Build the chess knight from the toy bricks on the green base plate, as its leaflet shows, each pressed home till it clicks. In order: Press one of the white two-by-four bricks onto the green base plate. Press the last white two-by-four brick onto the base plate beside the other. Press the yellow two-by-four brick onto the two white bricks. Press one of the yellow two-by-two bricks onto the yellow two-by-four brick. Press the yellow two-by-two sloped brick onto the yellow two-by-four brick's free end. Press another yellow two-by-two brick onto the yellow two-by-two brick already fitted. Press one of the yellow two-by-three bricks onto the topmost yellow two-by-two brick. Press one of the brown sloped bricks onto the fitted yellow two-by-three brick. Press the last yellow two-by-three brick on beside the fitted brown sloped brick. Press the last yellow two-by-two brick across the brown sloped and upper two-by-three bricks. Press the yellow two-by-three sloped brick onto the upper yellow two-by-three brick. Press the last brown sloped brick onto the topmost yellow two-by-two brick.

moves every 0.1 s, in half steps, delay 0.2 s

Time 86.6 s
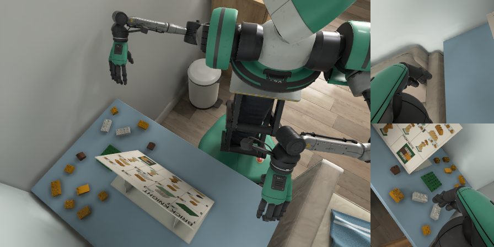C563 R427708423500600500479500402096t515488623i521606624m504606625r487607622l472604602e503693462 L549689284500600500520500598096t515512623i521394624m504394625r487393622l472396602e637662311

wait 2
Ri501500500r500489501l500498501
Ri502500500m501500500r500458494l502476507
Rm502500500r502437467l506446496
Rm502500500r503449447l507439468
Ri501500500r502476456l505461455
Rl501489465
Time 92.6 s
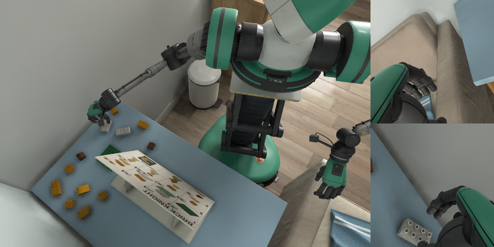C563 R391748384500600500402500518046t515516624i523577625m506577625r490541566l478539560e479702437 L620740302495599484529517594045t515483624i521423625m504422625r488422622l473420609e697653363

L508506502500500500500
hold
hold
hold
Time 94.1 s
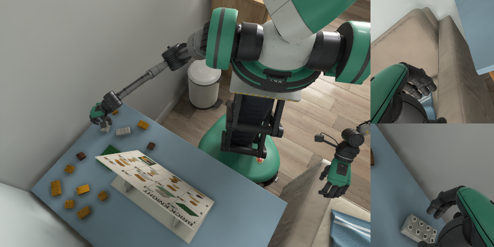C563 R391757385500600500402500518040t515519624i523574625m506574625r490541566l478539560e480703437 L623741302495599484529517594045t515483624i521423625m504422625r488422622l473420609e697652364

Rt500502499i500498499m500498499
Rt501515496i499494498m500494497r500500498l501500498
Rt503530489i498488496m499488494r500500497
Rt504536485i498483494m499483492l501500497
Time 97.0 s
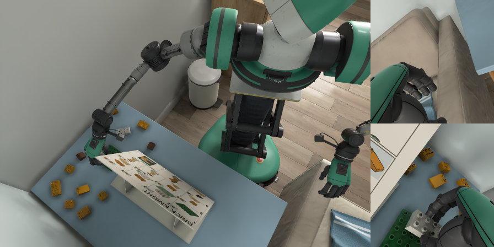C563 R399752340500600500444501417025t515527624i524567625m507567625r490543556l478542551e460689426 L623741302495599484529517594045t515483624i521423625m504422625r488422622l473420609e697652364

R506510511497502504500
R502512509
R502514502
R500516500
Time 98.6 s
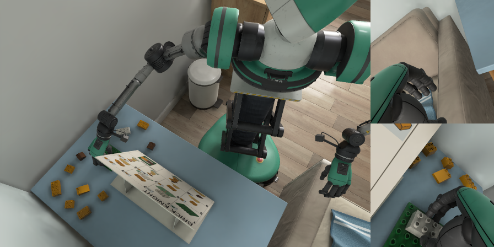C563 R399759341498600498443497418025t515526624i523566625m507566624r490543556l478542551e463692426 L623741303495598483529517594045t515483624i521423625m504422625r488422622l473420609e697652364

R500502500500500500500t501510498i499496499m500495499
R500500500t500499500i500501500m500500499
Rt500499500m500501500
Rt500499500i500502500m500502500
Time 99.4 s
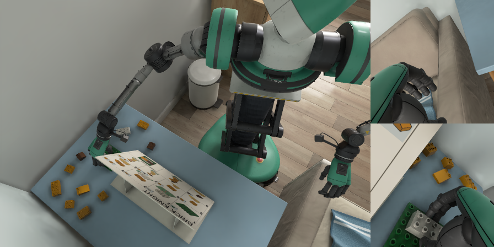C563 R399759341498600498443497418034t515522624i523570625m507570625r490542556l478542551e463692427 L623741302495599484529517594045t515483624i521423625m504422625r488422622l473420609e697652364

R501458504500502500500t500499500i500502500m500502500r500499504l501498506
R514444530500518500500t500496500i501505500m500505500r500500503
R526440563500540498500t500490500i501510500m500511500r500500502l500500502
R536460591503560496500t500485500i500516500m500516500r500500502l500500502
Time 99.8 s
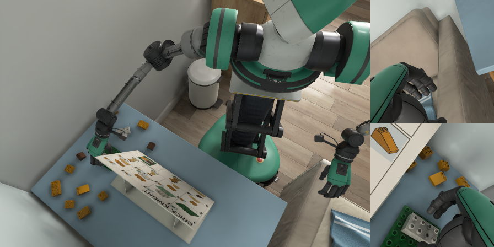C563 R400751343498600498439497421046t515516624i523577625m507577625r490540562l478540557e464690432 L623741302495599484529517594045t515483624i521423625m504422625r488422622l473420609e697652364

R539482606503574496500t500487500r500500502
R539500608501574496500r500500502l501499502
R536508600500564498500i500502500r500500502
R529516576502542498500r500500502
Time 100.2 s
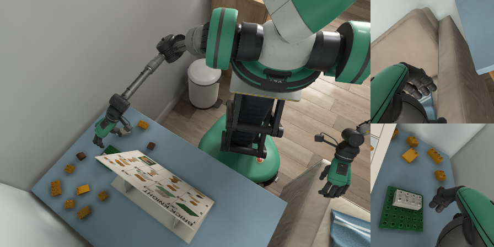C563 R408746364499600499409498459077t515501624i523593625m507592625r490540564l478539559e479697445 L623741302495599484529517594045t515483624i521423625m504422625r488422622l473420609e697652364

R520518549502522498500
R510512522502510498500
R503506507
hold
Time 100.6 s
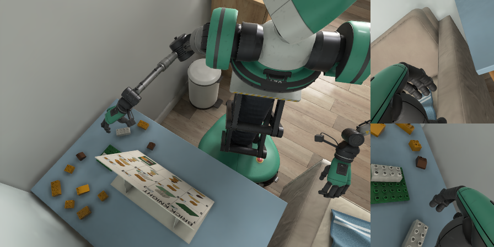C563 R413748375499600500402499479079t515500624i524593625m507593625r490540566l479539560e489700449 L623741302495599484529517594045t515483624i521423625m504422625r488422622l473420609e697652364

hold
R503526505e504498503
R506552509t500504500i500496500m500497500
R504560509t500509500i500491500m500491500
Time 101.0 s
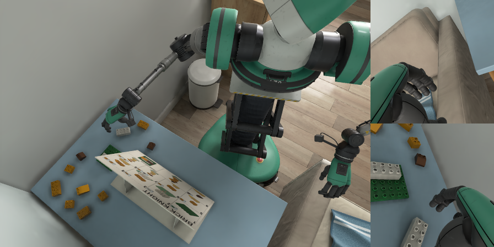C563 R413750376499600500402499479079t515500624i524593625m507593625r490540566l479539560e489700449 L623741302495599484529517594045t515483624i521423625m504422625r488422622l473420609e697652364

R502550502t500513500i500487500m500488500
R500528500t500512500i500488500m500488500
R500510500t501505500i500498500m499499500
Rt502519499i499493500m499494499r500501498l500500498
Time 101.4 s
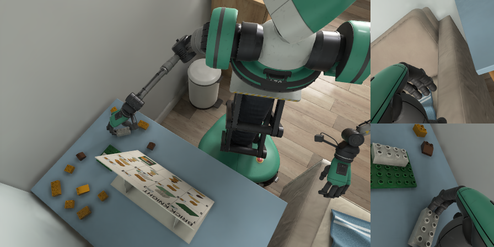C563 R413760376499600500402499479060t515508624i524583625m507583625r490540566l479539560e491702448 L623741302495599484529517594045t515483624i521423625m504422625r488422622l473420609e697652364

Rt503534494i499486498m499487497r500500497l501500497
Rt503539491i499482498m500483496
Rr500500497l501501497
R500498500t503540490i498478497m500480495r500500497
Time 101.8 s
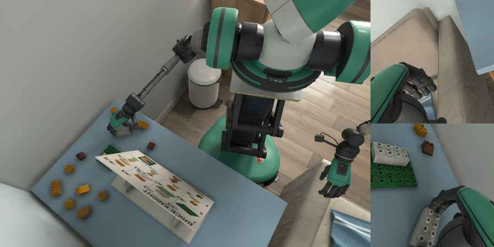C563 R413760377499600500402499479058t515511624i524583625m506583625r490540563l479539557e491702448 L623741302495599484529517594045t515483624i521423625m504422625r488422622l473420609e697652364

R500476500l500500498
R500446498500494500500r500500497l500500498
R496422489500464500500
R494414480500432500500r500501497l500501498
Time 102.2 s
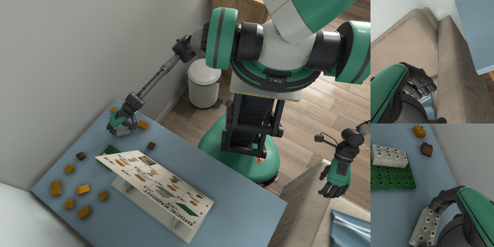C563 R413755376499600500403499478057t515511624i524583625m507583625r490540560l479540555e491701449 L623741302495599484529517594045t515483624i521423625m504422625r488422622l473420609e697652364

R491418476500414500500
R490428471500410500500
R488434469500410500500r500501498l500501498e447450497
R488434467500410500500e452474478
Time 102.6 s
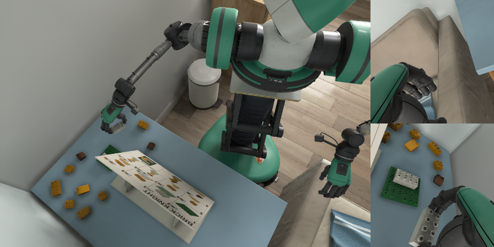C563 R412739372499600500430500429057t515511624i523583625m507583625r490541558l479540553e480685456 L623741302495599484529517594045t515483624i521423625m504422625r488422622l473420609e697652364

R487434463498412500500
R488436459498418500500r499502499
R486458458498438500500
R485480462500462498500
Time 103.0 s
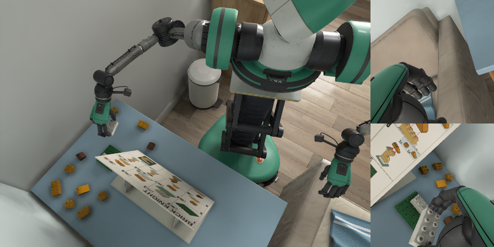C563 R410726364499600500486499401057t515511624i523583625m507583625r490542556l478541551e468679449 L623741302495599484529517594045t515483624i521423625m504422625r488422622l473420609e697652364

R491494476500482498500
R498498491
hold
hold
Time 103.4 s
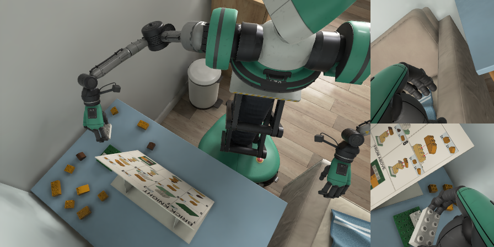C563 R408723359500600499504499400057t515511624i523583625m507583625r490543556l478541551e462677443 L623741302495599484529517594045t515483624i521423625m504422625r488422622l473420609e697652364

hold
R502500502 B500499501
R503500507500502500500 B500498503
R501500513 B500497505
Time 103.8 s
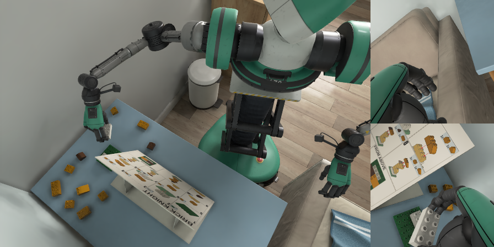C563 R408723359500600499504499400057t515511624i523583625m507583625r490543556l478541551e462677443 L623741302495599484529517594045t515483624i521423625m504422625r488422622l473420609e697652364

R504500519500504500500 B500496508
R506500522500504500500 B500494510
R507500524500506500500 B500493512
R507500530500506500500 B500492513
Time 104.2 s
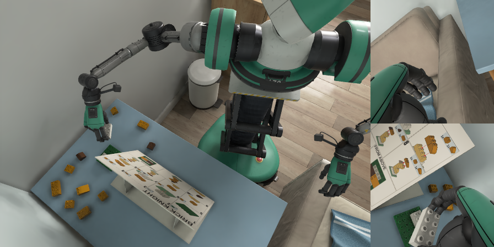C563 R408723359500600499503499400057t515511624i523583625m507583625r490543556l478541551e462678444 L623741304495599484527517595045t515483624i521423625m504422625r488422622l473420609e696652367

R508500535500506500500 B500491515
R511500538500506500500e524502529 B500490517
R512500540500508500500 B501489519
R513500543501508498500 B501488520
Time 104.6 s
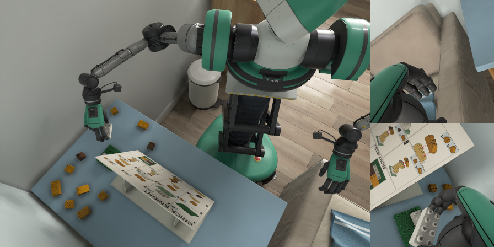C563 R408723360500600499503499400057t515511624i523583625m507583625r490543556l478541551e461680445 L624741307496599483522517596045t515483624i521423625m504422625r488422622l473420609e694652374

R512500545501508498500 B500487522
R512500548500510500500 B500486523
R515500551500510500500 B500486523
R514500551503510499500 B500486523
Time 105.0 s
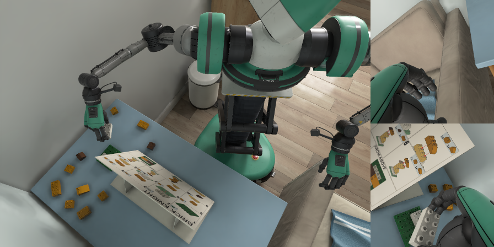C563 R408723360500600498503498400057t515511624i523583625m507583625r490543556l478541551e460681446 L625741311497599483516517597045t515483624i521423625m504422625r488422622l473420609e691652382

R515500550503510499500 B500486524
R515500551500510500500e540498535 B501485525
R514500551500510500500e543496537 B501485524
R515502550500508500500e542498533 B501486524
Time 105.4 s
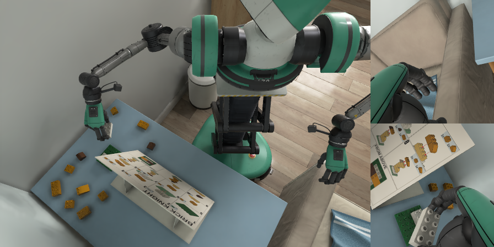C563 R408723360500600499502499400057t515511624i523583625m507583625r490543556l478541551e460682447 L625741316498599483509517598045t515483624i521423625m504422625r488422622l473420609e686652392

R514502550501508498500 B500486524
R514500549501510498500 B500486523
R513498546500510500500 B500487522
R513500545500508500500 B500488521
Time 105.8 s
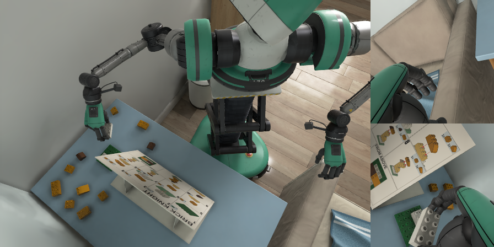C563 R408723361500600499502499400057t515511624i523583625m507583625r490543556l478541551e460682447 L625741321500599483502517598045t515483624i521423625m504422625r488422622l473420609e680652400

R514500542500508500500 B500488520
R512500539501508498500 B501489518
R510500534501506498500 B501490516
R508500530500506500500 B500491515
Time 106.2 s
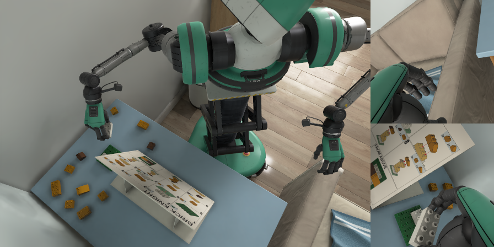C563 R408723361500600499502499400057t515511624i523583625m507583625r490543556l478541551e461682446 L625741325501599483496517598045t515483624i521423625m504422625r488422622l473420609e675652408

R507500527500504500500 B500492513
R508498524500504500500 B500494511
R507498519 B500495509
R506500513500502500500 B500496507
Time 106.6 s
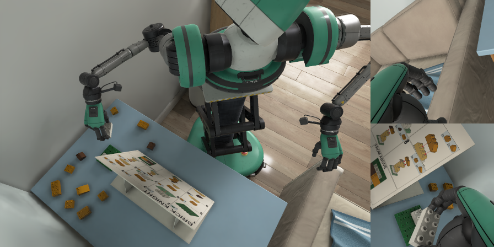C563 R408723361500600499502499400057t515511624i523583625m507583625r490543556l478541551e462681445 L625741328501599483492517598045t515483624i521423625m504422625r488422622l473420609e672652412

R503500509 B500497505
R501500506501502498500
hold
hold
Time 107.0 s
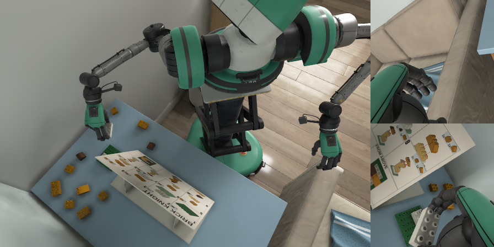C563 R408723361500600499503499400057t515511624i523583625m507583625r490543556l478541551e462681445 L625741329502599483491517598045t515483624i521423625m504422625r488422622l473420609e670652414

hold
hold
R498502499500498500500
R497516493500488500500e491520484
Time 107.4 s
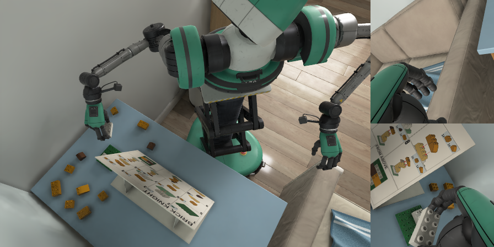C563 R408723361501600499502499400057t515511624i523583625m507583625r490543556l478541551e462681445 L625741329502599483491517598045t515483624i521423625m504422625r488422622l473420609e670652414

R496532485500474500500e482538469
R492548476500454500500e464546449
R488556471500438500500e446540437
R488560468500430500500e435524435
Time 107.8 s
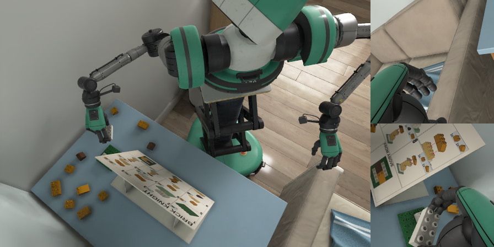C563 R407729358501600499521499402057t515511624i523583625m507583625r490543556l478541551e458687439 L625741329501599483491517598045t515483624i521423625m504422625r488422622l473420609e670652414

R490560469502428501500
R490560469502430501500
R491558470500438500500
R492548476499456502500
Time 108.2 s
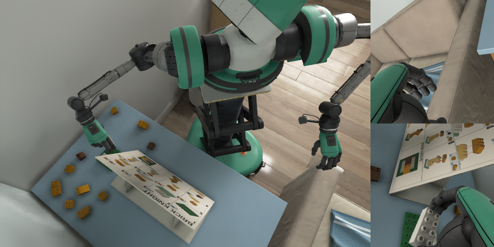C563 R405743352502600499567499426057t515511624i523583625m507583625r490543556l478541551e444690425 L625741329502599483491517598045t515483624i521423625m504422625r488422622l473420609e670652414

R493534481499476502500
R497518491502490501500
hold
hold
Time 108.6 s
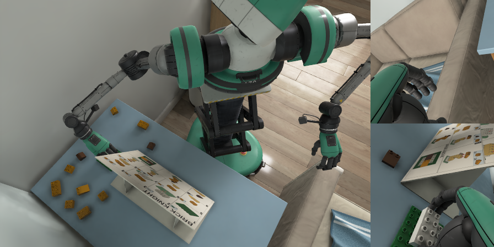C563 R404750347502600500582498443057t515511624i523583625m507583625r490543556l478541551e438691416 L625741329502599483491517598045t515483624i521423625m504422625r488422622l473420609e670652414

hold
R502504501
R504510501500502500500
R503518499
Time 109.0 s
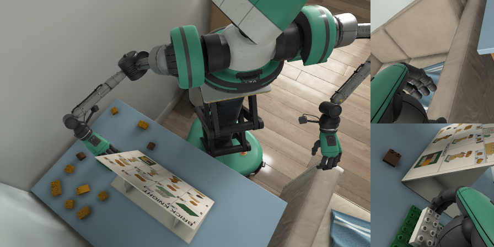C563 R404751348501600500582499443057t515511624i523583625m507583625r490543556l478541551e438691417 L625741329502599483491517598045t515483624i521423625m504422625r488422622l473420609e670652414

R500522500
R498522499
R499518497
R498514499
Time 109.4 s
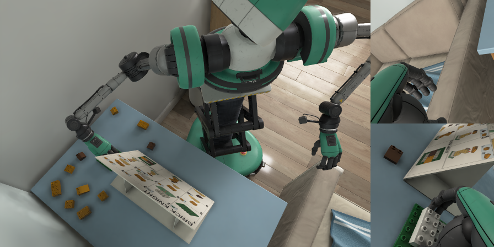C563 R404755348501600500582499442057t515511624i523583625m507583625r490543556l478541551e438692416 L625741329502599483491517598045t515483624i521423625m504422625r488422622l473420609e670652414

R500510500
R500510500
R500512500
R500516500
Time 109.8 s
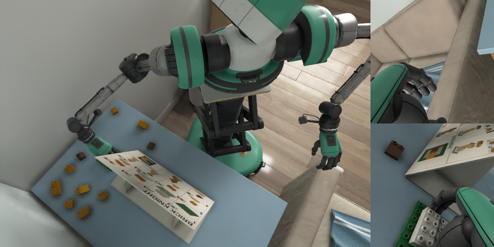C563 R404758347501600500581499442057t515511624i523583625m507583625r490543556l478541551e438693415 L625741329502599483491517598045t515483624i521423625m504422625r488422622l473420609e670652414

R499520502500500500500
R499526502i499479497m499481497
R499530502
hold
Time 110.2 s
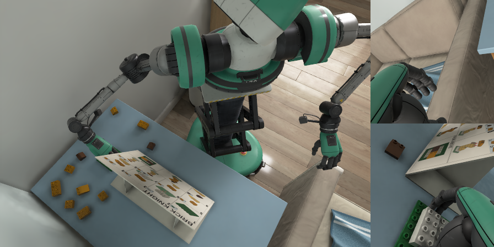C563 R404758347501600499582499442057t515510624i524582625m507583624r490543556l478541551e438693414 L625741329501599483491517598045t515483624i521423625m504422625r488422622l473420609e670652414

hold
hold
R499512502500500500500t502531494i498485498m499486497
R500500500t500511500i499495500m500495500
R500500500t500499500i500501500m501500500
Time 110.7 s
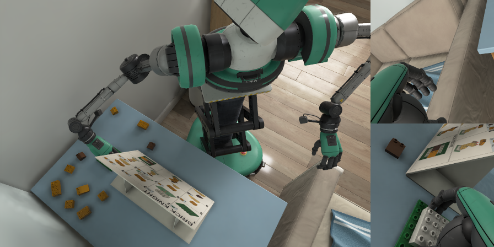C563 R404759347501600499582498442057t515510624i524582625m507582625r490543556l478541551e438693414 L625741329501599483491517598045t515483624i521423625m504422625r488422622l473420609e671652414

Rt500499500m500501500
Rt500499500i500502500m500502500
Rt500499500i500502500m500502500
Rt500494500i500506500m500505500r500499501l500499501
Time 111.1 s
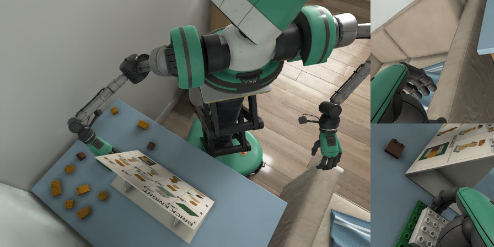C563 R404758347501600499582498442062t515507624i524584625m507584625r490543556l478541551e439693415 L625741329502599483491517598045t515483624i521423625m504422625r488422622l473420609e670652414

R500496500t500491499i500510500m500510500r500499502l501498503
R500476500t500494500i500507500m499507500r500498506l501498505
R495454497500506500500t500504500i500495500m499496500r500498509l501499508
R468442479500530500500t500512500i500488500m500488500
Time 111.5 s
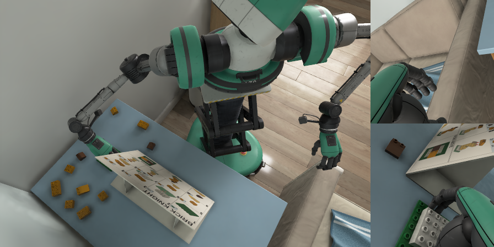C563 R404758347501600499582498442076t515501624i524592625m507592625r490542557l478540553e439693415 L625741329502599483491517598045t515483624i521423625m504422625r488422622l473420609e670652414

R442444461498556499500t500513500i500488500m500488500
R425462450498572499500t500507500i500499500m500498500e490498486
R422482447500582500500t501509500i499495500m500496500l500500499
R425494450500586500500t501500500i500497500m500498500l500499500
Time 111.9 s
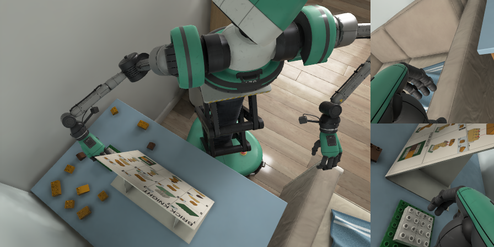C563 R396747342501600498562498422055t515511624i524581625m506581625r490540566l479539560e437692414 L625741329502599483491517598045t515483624i521423625m504422625r488422622l473420609e670652414

R429496452499586502500t500503500i500495500m500495500
R432496454499586502500t500510499i500495499m500495499l501500499
R432498454499584502500t501524495i499489498m500489497r500500497l501501498
R433498453501584503500t500502500i500498500m500498500r500500501l500501500
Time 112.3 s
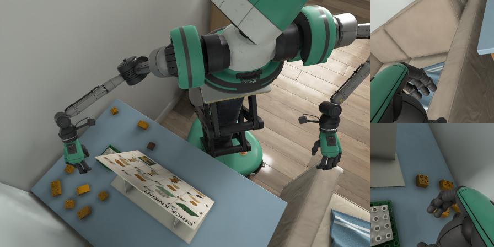C563 R380745331501600499505499400048t515515624i524578625m506578625r490540566l478539560e437693410 L625741329502599483491517598045t515483624i521423625m504422625r488422622l473420609e670652414

R433498453501586503500t500491501i500504501m500503501r500500501l500500501
R430498450499586502500
R426500448499584502500i500503500
R424504444501582503500
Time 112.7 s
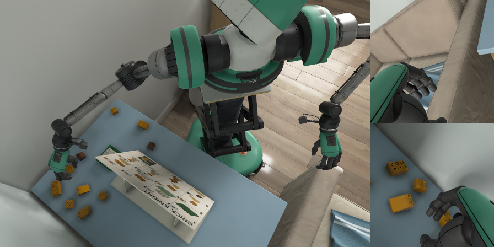C563 R365745321501600500445500416041t515520624i523576625m506576625r490540566l479539559e434694402 L625741329502599483491517598045t515483624i521423625m504422625r488422622l473420609e670652414

R424508444501576503500
R436512455501554503500
R454514471501532503500
R477510487
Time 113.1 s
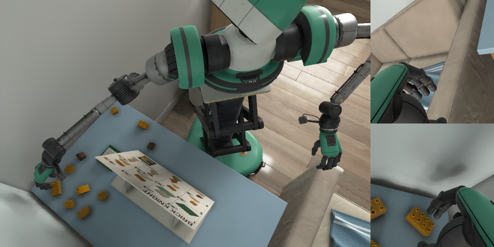C563 R350747310501600499409501458046t515516624i523577625m506577625r490540566l479539560e429691380 L625741329502599483491517598045t515483624i521423625m504422625r488422622l473420609e670652414

R492502497501504503500
hold
hold
R502526508
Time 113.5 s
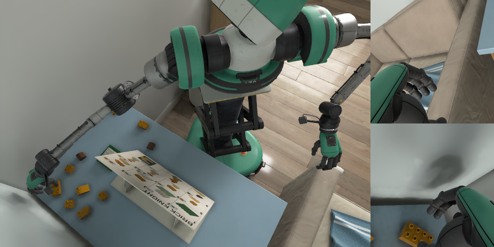C563 R345748307500600499405500467046t515516624i523577625m506577625r490540566l479539560e429689375 L625741329502599483491517598045t515483624i521423625m504422625r488422622l473420609e670652414

R502550516503500499500t500503500i500498500m500498500
R503560514t500509500i500492500m500492500
R501550506t500512500i500489500m500489500
R502530501t500511500i500489500m500488500
